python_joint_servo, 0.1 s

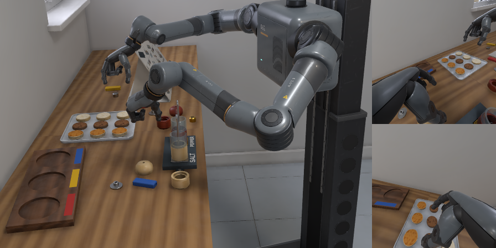R joints 14 78 -16 117 58 -58 72, 597 -338 1043, 13 40 -91, 91 -41 -5, 45, tips 17 5 124, 27 88 125, 6 44 75, -13 40 66. L joints 43 42 -45 114 55 -66 52, 550 -19 1010, -21 -36 -91, -92 40 5, 44, tips 17 -5 124, 27 -87 125, 6 -43 74, -13 -40 66. Torso joints 694. Base. Camera 751 1387 1610, -21 -89 -41, -97 25 -6
right.servo_j([0.252, 1.358, -0.276, 2.036, 1.013, -1.010, 1.264])
right.gripper.move(0.045)
right.move_thumb(0.017, 0.005, 0.124)
right.move_index(0.027, 0.088, 0.125)
right.move_middle(0.006, 0.044, 0.075)
right.move_ring(-0.013, 0.040, 0.066)
left.servo_j([0.757, 0.725, -0.788, 1.994, 0.953, -1.150, 0.905])
left.gripper.move(0.044)
left.move_thumb(0.017, -0.005, 0.124)
left.move_index(0.027, -0.087, 0.125)
left.move_middle(0.006, -0.043, 0.074)
left.move_ring(-0.013, -0.040, 0.066)
torso.move(0.694)
base.move(0.000, 0.000, 0.000)

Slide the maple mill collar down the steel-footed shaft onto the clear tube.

right.servo_j([0.252, 1.359, -0.275, 2.037, 1.013, -1.011, 1.265])
right.move_thumb(0.017, 0.004, 0.124)
right.move_middle(0.006, 0.044, 0.074)
left.servo_j([0.752, 0.737, -0.766, 1.887, 0.979, -1.102, 0.843])
left.move_middle(0.006, -0.044, 0.074)
left.move_ring(-0.013, -0.041, 0.066)
